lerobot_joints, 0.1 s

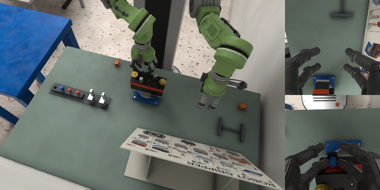R joints -43 -5 16 101 125 142 78, 340 51 891, 2 3 -100, -1 100 3, 27, tips 19 -22 147, 18 21 147, -18 14 144, -18 -14 144. L joints 20 -21 62 71 123 144 -77, 434 325 950, 0 0 -100, 100 0 0, 48, tips 18 32 147, 18 -32 147, -18 -32 147, -18 32 147. Torso joints 800. Base. Camera 834 206 1603, -46 -15 -88, -30 95 -1
{"right_j1.pos": -43.4, "right_j2.pos": -5.1, "right_j3.pos": 16.0, "right_j4.pos": 101.2, "right_j5.pos": 125.3, "right_j6.pos": 141.9, "right_j7.pos": 77.8, "right_grip.pos": 22, "right_thumb_x.pos": 18.5, "right_thumb_y.pos": -22.2, "right_thumb_z.pos": 146.9, "right_index_x.pos": 18.4, "right_index_y.pos": 21.0, "right_index_z.pos": 146.6, "right_middle_x.pos": -18.4, "right_middle_y.pos": 14.3, "right_middle_z.pos": 144.1, "right_ring_x.pos": -18.4, "right_ring_y.pos": -13.7, "right_ring_z.pos": 144.5, "left_j1.pos": 19.7, "left_j2.pos": -21.0, "left_j3.pos": 61.6, "left_j4.pos": 70.6, "left_j5.pos": 122.8, "left_j6.pos": 144.2, "left_j7.pos": -76.6, "left_grip.pos": 38, "left_thumb_x.pos": 18.2, "left_thumb_y.pos": 32.0, "left_thumb_z.pos": 146.9, "left_index_x.pos": 18.4, "left_index_y.pos": -31.9, "left_index_z.pos": 146.7, "left_middle_x.pos": -18.4, "left_middle_y.pos": -31.8, "left_middle_z.pos": 146.7, "left_ring_x.pos": -18.4, "left_ring_y.pos": 31.6, "left_ring_z.pos": 146.5, "t1.pos": 800.2, "forward.pos": 0.0, "left.pos": 0.0, "turn_left.pos": 0.0}

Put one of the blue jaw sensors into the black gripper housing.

{"right_j1.pos": -43.4, "right_j2.pos": -5.1, "right_j3.pos": 16.0, "right_j4.pos": 101.3, "right_j5.pos": 125.3, "right_j6.pos": 141.9, "right_j7.pos": 77.8, "right_grip.pos": 29, "right_thumb_x.pos": 18.5, "right_thumb_y.pos": -26.3, "right_thumb_z.pos": 146.9, "right_index_x.pos": 18.4, "right_index_y.pos": 26.0, "right_index_z.pos": 146.6, "right_middle_x.pos": -18.4, "right_middle_y.pos": 17.3, "right_middle_z.pos": 142.1, "right_ring_x.pos": -18.4, "right_ring_y.pos": -16.7, "right_ring_z.pos": 141.5, "left_j1.pos": 19.7, "left_j2.pos": -21.1, "left_j3.pos": 61.6, "left_j4.pos": 70.6, "left_j5.pos": 122.8, "left_j6.pos": 144.1, "left_j7.pos": -76.6, "left_grip.pos": 38, "left_thumb_x.pos": 18.2, "left_thumb_y.pos": 32.1, "left_thumb_z.pos": 146.9, "left_index_x.pos": 18.4, "left_index_y.pos": -32.0, "left_index_z.pos": 146.7, "left_middle_x.pos": -18.4, "left_middle_y.pos": -31.8, "left_middle_z.pos": 146.6, "left_ring_x.pos": -18.4, "left_ring_y.pos": 31.8, "left_ring_z.pos": 146.5, "t1.pos": 800.3, "forward.pos": -0.1, "left.pos": 0.0, "turn_left.pos": 0.0}
